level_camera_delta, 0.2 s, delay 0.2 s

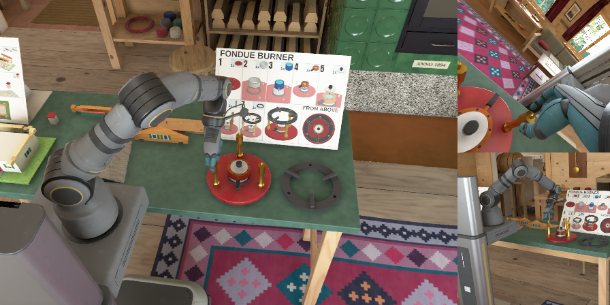R -62 818 702, 2 100 0, -26 0 -97, 17, tips 13 18 104, 13 61 105, 6 36 62. Base. Camera 936, -2 74 67, 100 3 0

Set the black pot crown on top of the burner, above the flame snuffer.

R576468496500496476507t500495500i500504500m500500500 B500500500
